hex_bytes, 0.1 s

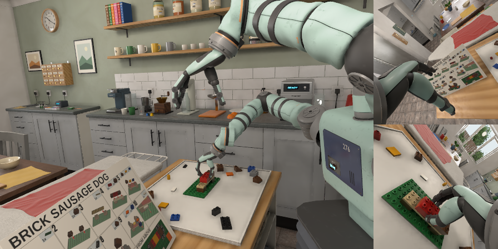R 55 472 1068, 0 100 1, -90 0 43, 26, tips 12 19 104, 21 58 105, 6 58 105. L 25 85 591, 0 100 0, 100 0 -3, 81, tips 13 10 103, 18 -89 104, 3 -90 105. Base. Camera 1385, -1 22 98, 100 6 0

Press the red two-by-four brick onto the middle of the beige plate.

8017F87FC800800800DCD800800800800800800800800800800800800800800800000800800800800800800800800800800800800
